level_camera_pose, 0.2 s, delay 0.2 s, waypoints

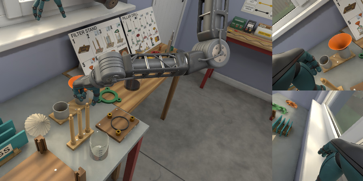R -345 353 915, 0 100 0, -81 0 -58, 96, tips 15 -12 123, 21 106 124, 4 106 125, -13 107 122. L -109 507 544, 1 100 0, 88 -1 -47, 34, tips 15 -22 124, 24 -71 125, 7 -71 125, -10 -40 66. Base. Camera 1489, 9 62 78, 99 -14 0
R414588479500600500419500442096t500500500i500500500m500500500r500500500 L473627386501600500588499453034t500500500i500500500m500500500r500500500 B500500500

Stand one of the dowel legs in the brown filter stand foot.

L472632386501600500588499453025t500495500i500504500m500505500r500501499
